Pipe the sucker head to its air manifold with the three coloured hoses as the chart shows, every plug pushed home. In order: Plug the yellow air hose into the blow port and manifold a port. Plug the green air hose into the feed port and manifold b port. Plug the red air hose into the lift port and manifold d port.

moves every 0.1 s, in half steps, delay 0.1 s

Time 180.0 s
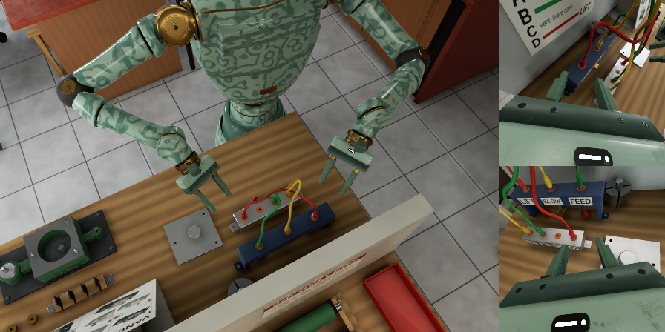C563 R468769358556564448432500426051e375719420 L545755365455563436418501558051e611737457

R431454485513500515508 L539452561519500488508
R442460486512500513500 L535460552517502488500
R462472491509498510500 L526472536512502492500
R484488495 L512488517
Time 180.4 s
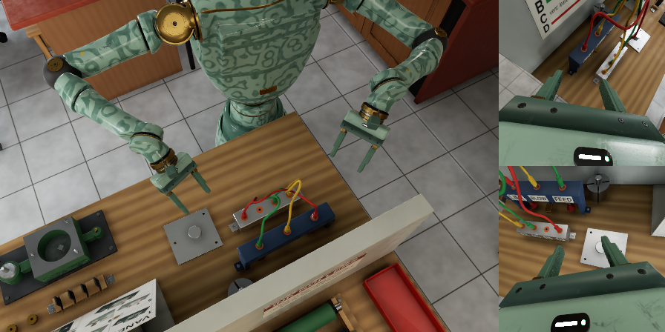C563 R453759355549575455432500426070e371709424 L554745378462575445418500558070e619725461

R496498499
L498500501502500499500
hold
hold
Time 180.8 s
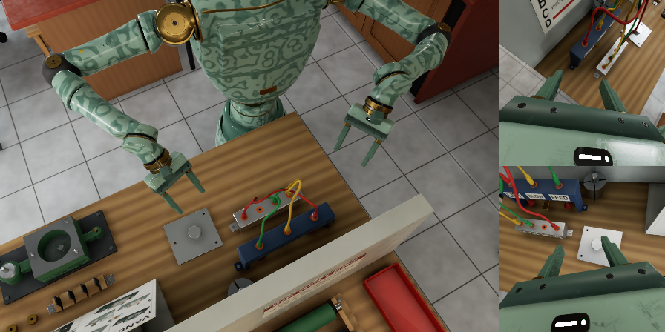C563 R451758354548577457433500426070e371708425 L556743380463577448419500558070e620723462

hold
hold
hold
hold
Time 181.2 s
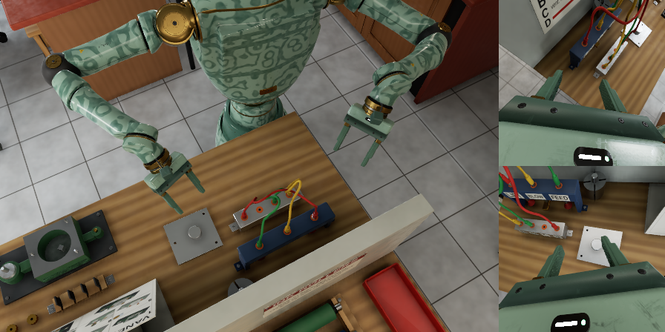C563 R451758354548577457433500426070e371708425 L555743380463577448419500558070e620722462

hold
hold
hold
hold
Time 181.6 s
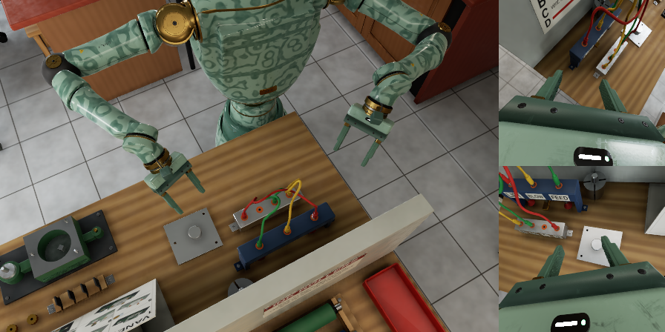C563 R451758354548577457433500426070e371708425 L555743380463577448419500558070e620722462

done
